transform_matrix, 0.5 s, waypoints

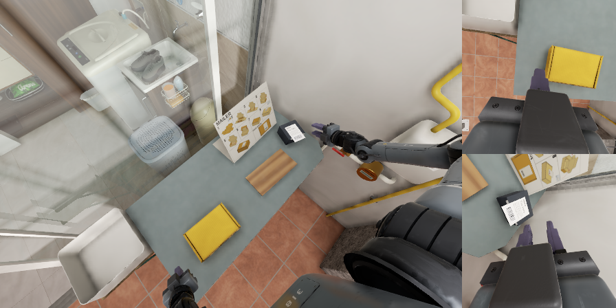R 368 -697 1131, 80 -17 -58, 56 -13 82, 32. L 255 160 1130, 50 2 -87, 6 -100 0, 0. Base. Camera 210 -38 1894, 36 -27 -89, -61 -79 0
right matrix: 0.216 0.562 0.799 0.368 0.976 -0.126 -0.175 -0.697 0.003 0.818 -0.576 1.131; gripper: 0.032
left matrix: 0.864 0.055 0.500 0.255 0.050 -0.998 0.024 0.160 0.500 0.004 -0.866 1.130; gripper: 0.000
base: 0.000 0.000 0.000

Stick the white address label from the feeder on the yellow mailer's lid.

right matrix: 0.216 0.492 0.843 0.370 0.976 -0.110 -0.186 -0.699 0.001 0.864 -0.504 1.012
left matrix: 0.864 0.055 0.500 0.255 0.050 -0.998 0.024 0.160 0.501 0.004 -0.866 1.021
